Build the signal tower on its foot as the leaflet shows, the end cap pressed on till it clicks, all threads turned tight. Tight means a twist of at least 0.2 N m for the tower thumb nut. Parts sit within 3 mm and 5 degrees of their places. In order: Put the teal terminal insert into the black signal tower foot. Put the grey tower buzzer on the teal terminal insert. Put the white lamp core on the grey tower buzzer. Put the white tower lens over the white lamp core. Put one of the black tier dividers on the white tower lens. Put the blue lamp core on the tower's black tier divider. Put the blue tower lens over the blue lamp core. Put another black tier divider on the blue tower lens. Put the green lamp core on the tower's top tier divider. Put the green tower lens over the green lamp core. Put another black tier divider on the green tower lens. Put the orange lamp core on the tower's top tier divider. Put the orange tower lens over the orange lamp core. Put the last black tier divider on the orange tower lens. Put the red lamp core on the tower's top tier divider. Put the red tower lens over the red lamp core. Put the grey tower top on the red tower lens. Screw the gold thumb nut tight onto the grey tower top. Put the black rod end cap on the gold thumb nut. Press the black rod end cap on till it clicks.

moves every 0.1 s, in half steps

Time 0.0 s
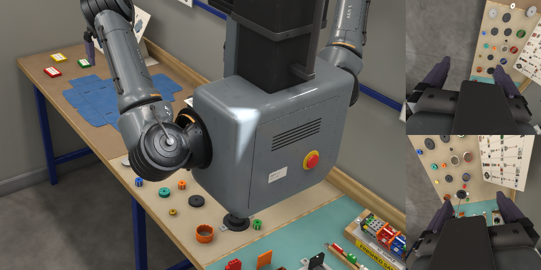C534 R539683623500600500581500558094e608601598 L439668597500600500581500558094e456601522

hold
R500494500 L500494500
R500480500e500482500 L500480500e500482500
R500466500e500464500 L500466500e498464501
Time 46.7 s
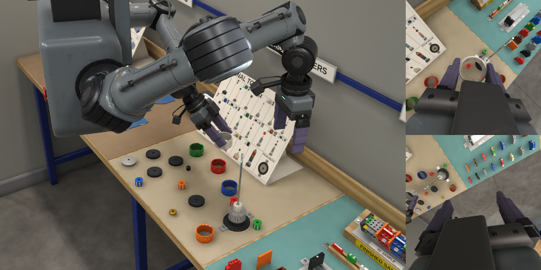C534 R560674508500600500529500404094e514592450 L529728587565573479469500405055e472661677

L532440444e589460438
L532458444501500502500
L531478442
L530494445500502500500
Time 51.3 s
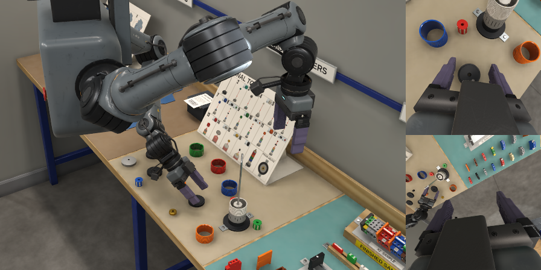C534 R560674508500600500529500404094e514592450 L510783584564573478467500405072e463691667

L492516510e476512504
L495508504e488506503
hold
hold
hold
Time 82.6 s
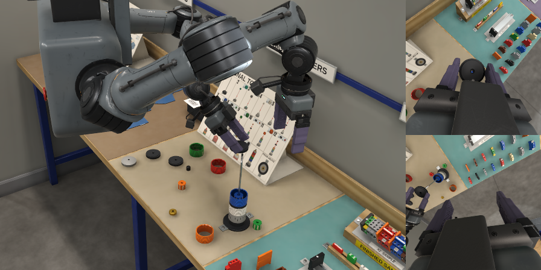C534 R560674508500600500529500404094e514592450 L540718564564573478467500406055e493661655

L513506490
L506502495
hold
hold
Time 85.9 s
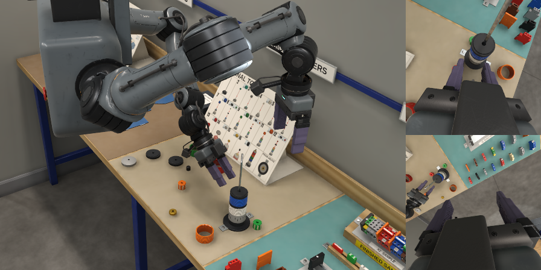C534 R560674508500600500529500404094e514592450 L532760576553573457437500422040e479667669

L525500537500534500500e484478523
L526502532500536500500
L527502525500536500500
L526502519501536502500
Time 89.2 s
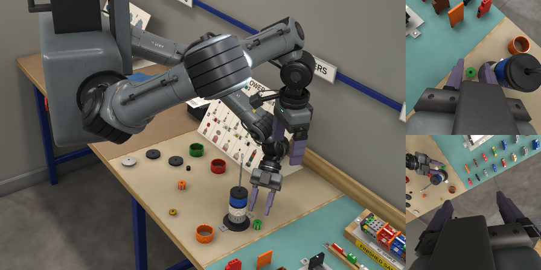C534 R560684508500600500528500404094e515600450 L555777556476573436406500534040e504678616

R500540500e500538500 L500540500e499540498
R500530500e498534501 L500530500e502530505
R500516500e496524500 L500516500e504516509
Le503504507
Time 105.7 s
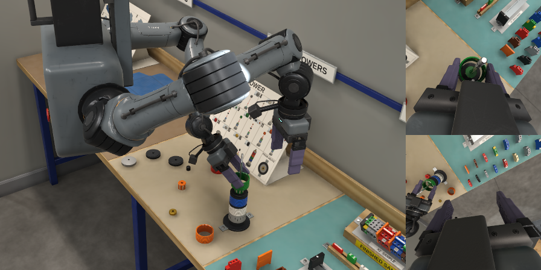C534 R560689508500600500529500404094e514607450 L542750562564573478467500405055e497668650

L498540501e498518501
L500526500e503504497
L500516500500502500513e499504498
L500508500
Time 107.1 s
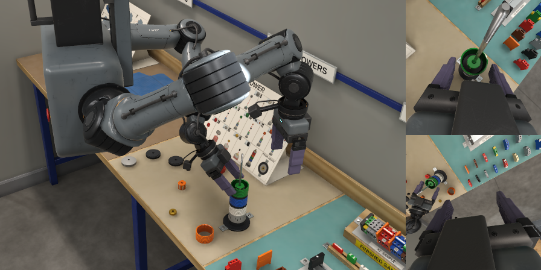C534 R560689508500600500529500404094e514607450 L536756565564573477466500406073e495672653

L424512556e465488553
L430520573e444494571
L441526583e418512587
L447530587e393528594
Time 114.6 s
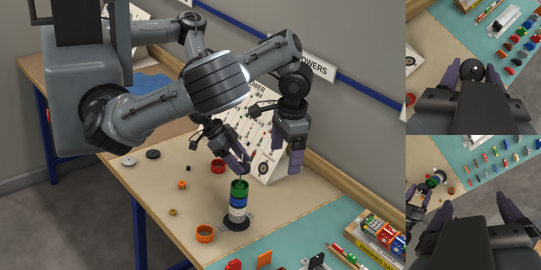C534 R560689508500600500529500404094e514607450 L542736562564573477467500406055e497666652

L500560500
L500544500
L500532500
L500522500
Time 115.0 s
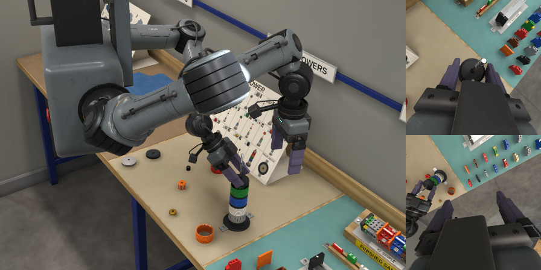C534 R560689508500600500529500404094e514607450 L542749562564573477467500406055e496672652

L500514500500500500513
L500506500
hold
hold
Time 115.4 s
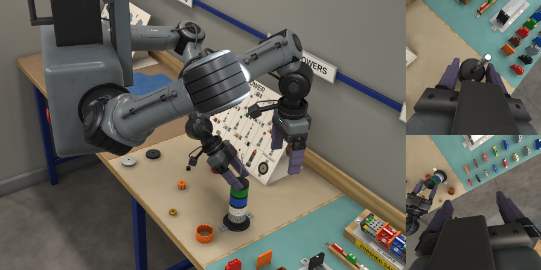C534 R560689508500600500529500404094e514607450 L542751562564573477467500406065e495673652

hold
hold
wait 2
L488500503
L475500509
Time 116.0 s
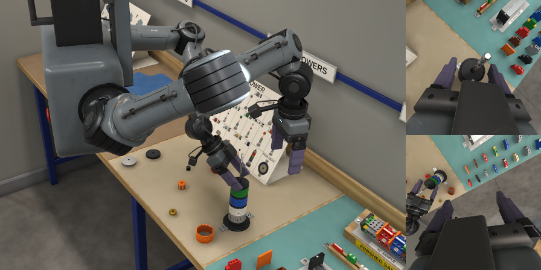C534 R560689508500600500529500404094e514607450 L542751562564573477467500406068e495673653

L454504519e487498519
L433506528500500500476e481496531
L426516540e467502543
L424530551
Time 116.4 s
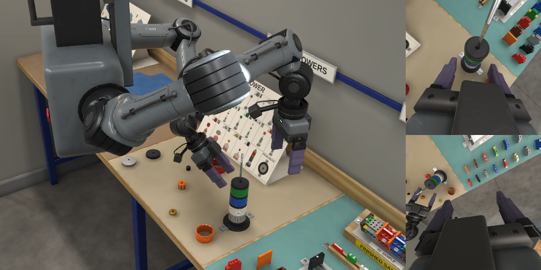C534 R560689508500600500529500404094e514607450 L528752569564573477467500406068e490673660

L431542557e435518571
L438548563e415534573
L444552565e405544567
L446552566e395548560
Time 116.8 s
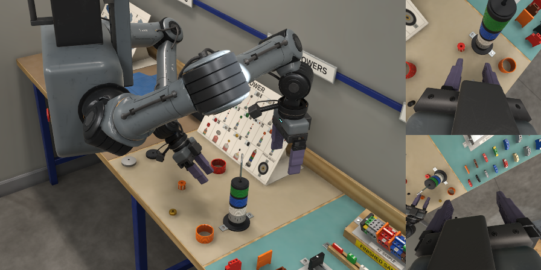C534 R560689508500600500529500404094e514607450 L514763583564574478467500405044e473680674

L448550565e384552550
L448550565e378546541
L452548559e390534529
L459546549e410524519
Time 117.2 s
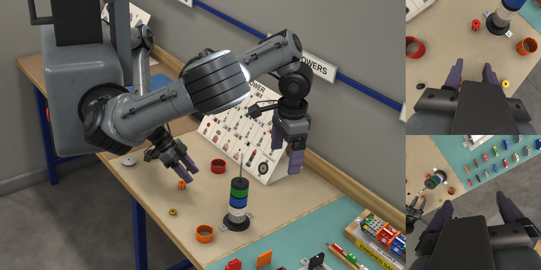C534 R560689508500600500529500404094e514607450 L502774597564574478467500405044e448690684

L469540538e432516511
L477536528e452512506
L486526517e468512501
L492514510e478506501
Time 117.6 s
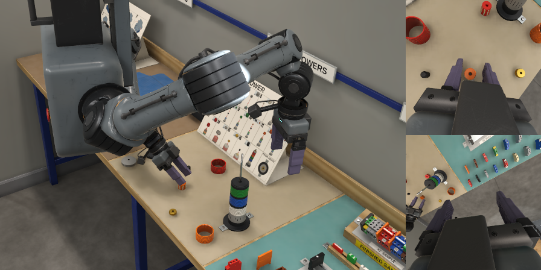C534 R560689508500600500529500404094e514607450 L497782603564573478467500406044e436693685

L497506503
hold
hold
hold
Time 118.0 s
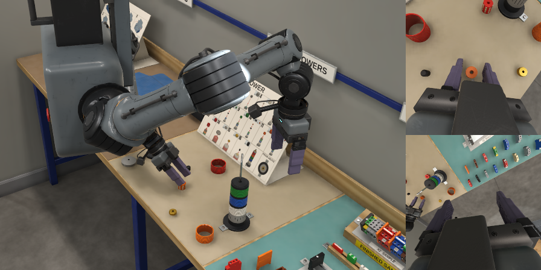C534 R560689508500600500529500404094e514607450 L496783604564573478467500406044e435693685

L498506501
L498512501
L498520501
L499522498
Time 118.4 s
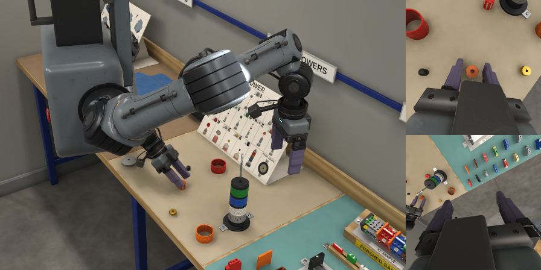C534 R560689508500600500529500404094e514607450 L496786604564573478467500406044e436695684

L499518498
L501512502500500500477
L501506502
hold
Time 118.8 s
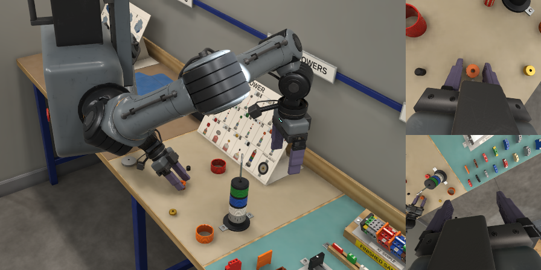C534 R560689508500600500529500404094e514607450 L496788604564573478467500406044e436696684

hold
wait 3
L500502500500500500494
hold
hold
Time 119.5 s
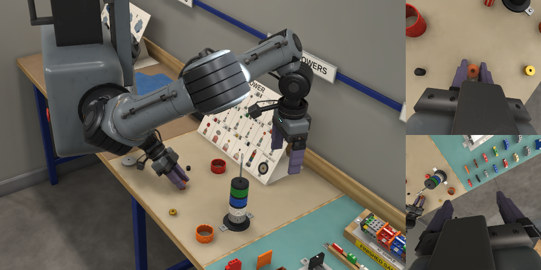C534 R560689508500600500529500404094e514607450 L496788604564573478467500406027e436696683

L500490500
L500474500
L505448496
L511428491
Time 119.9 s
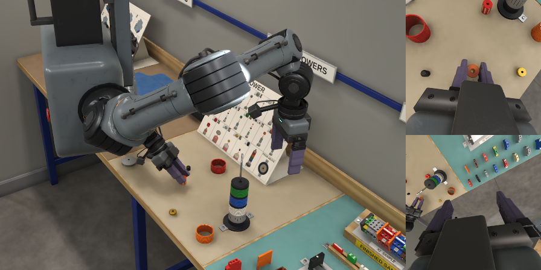C534 R560689508500600500529500404094e514607450 L497780603564573478467500406027e435693685

L524418480e508468514
L536414468e527472507
L542414461e539474504
L543418459
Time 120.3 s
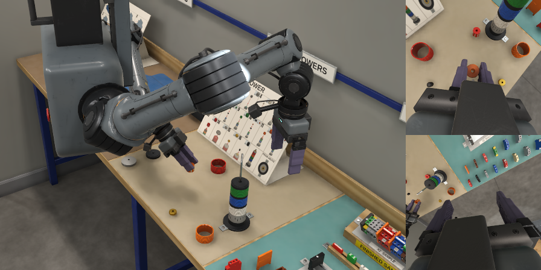C534 R560689508500600500529500404094e514607450 L504761596564573478467500406027e439687687

L542424461
L539428465
L538432468e592458481
L536434468
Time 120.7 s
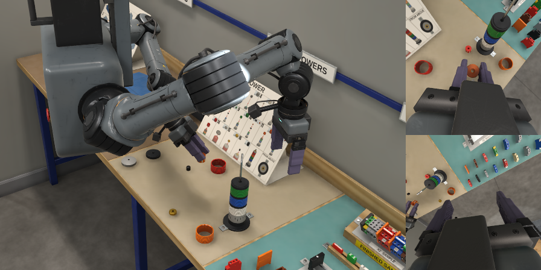C534 R560689508500600500529500404094e514607450 L513745588565573477467500406027e455680685

L537434470
L540428467e623432438
L544422465e614416431
L547420463e588414432
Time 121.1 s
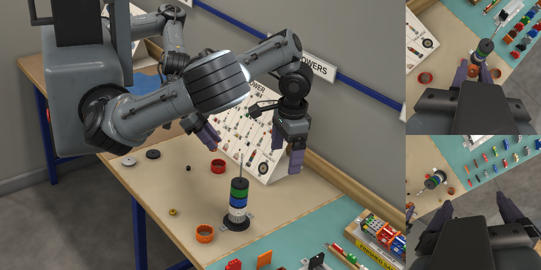C534 R560689508500600500529500404094e514607450 L521730581565572477466500406027e479666673

L546424460
L545442458
L547462457
L547480457
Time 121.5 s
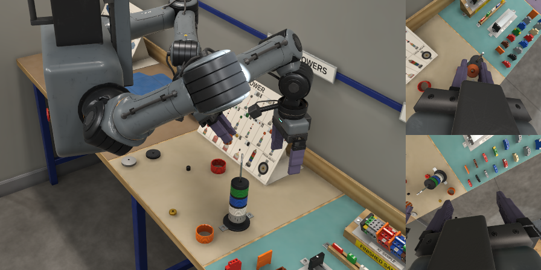C534 R560689508500600500529500404094e514607450 L531717572564573477467500406027e491654661

L545494458
L540504462
L534510469
L525510478e511502480
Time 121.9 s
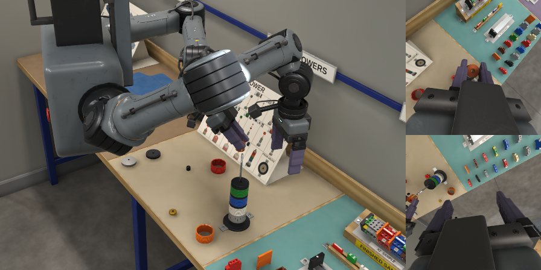C534 R560689508500600500529500404094e514607450 L541718563564573477467500406027e497655653

L514506487e508496488
L505502496e505500496
L500502500
hold
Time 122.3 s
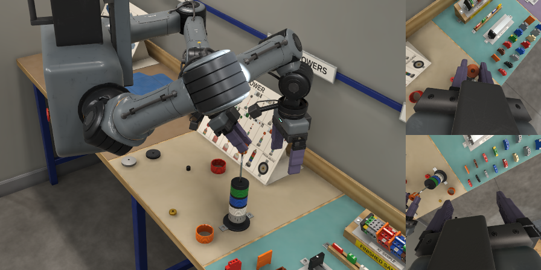C534 R560689508500600500529500404094e514607450 L542718562564573477467500406027e498655651

hold
L500506500
L500514500
L500524500
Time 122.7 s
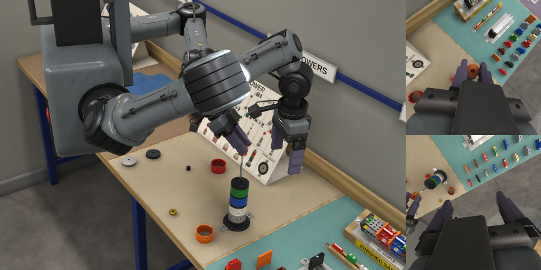C534 R560689508500600500529500404094e514607450 L542720562564573477467500406027e498656651

L500534500
L500554500
L498572501
L498576501e491548509
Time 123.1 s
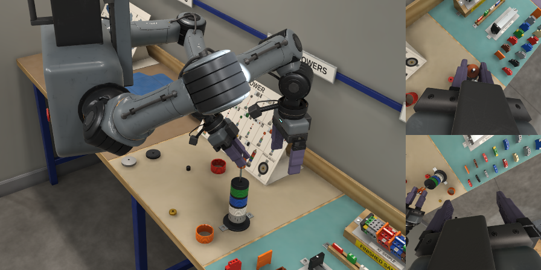C534 R560689508500600500529500404094e514607450 L542734562564573478467500406027e497665652

L500570500e492538506
L500554500
L500540500
L498526501
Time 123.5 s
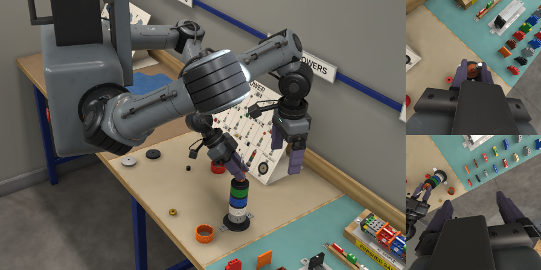C534 R560689508500600500529500404094e514607450 L542745562564573478467500406027e495672653

L498516501500500500514
L500508500
hold
hold
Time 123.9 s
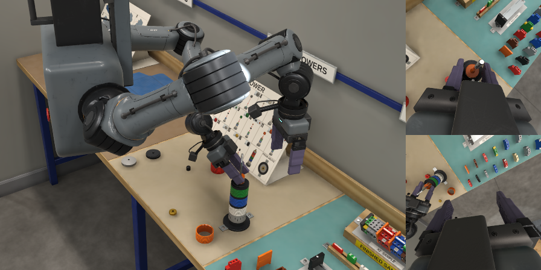C534 R560689508500600500529500404094e514607450 L542746562564573478467500406041e495674653

hold
hold
L488500503500500500532
L471500509
L446506516e488504518
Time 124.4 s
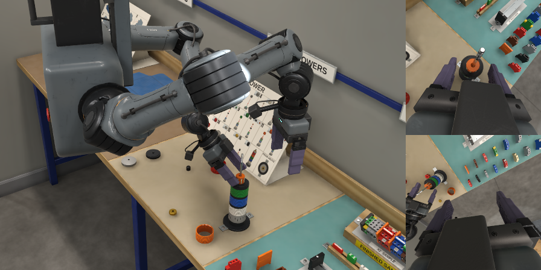C534 R560689508500600500529500404094e514607450 L538746564564573477467500406073e494674654

L427516513e486514517
L431542492e494532496
L445570465e508544470
L462584449e521542449
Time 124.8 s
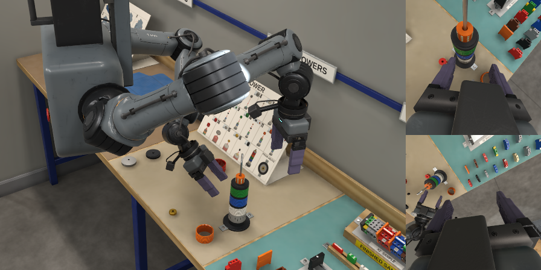C534 R560689508500600500529500404094e514607450 L525755561564573478467500406073e493680653

L471586445e527534433
L476580447e528528426
L480572450e525526428
L483560457e516524438
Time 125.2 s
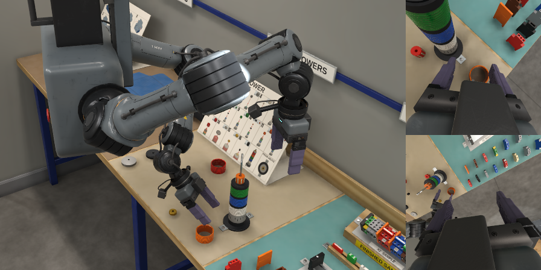C534 R560689508500600500529500404094e514607450 L519775549564573478467500406073e498688638

L485546467
L488530479
L494518487
L498508495
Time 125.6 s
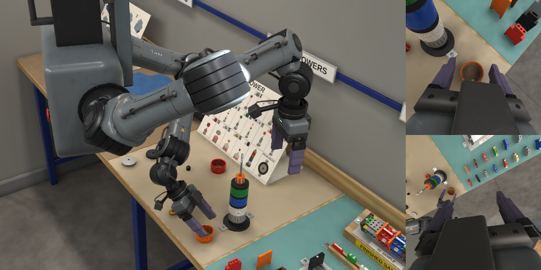C534 R560689508500600500529500404094e514607450 L517781544564573478467500406073e499691630

L499502498
hold
hold
L498508501
L497516499
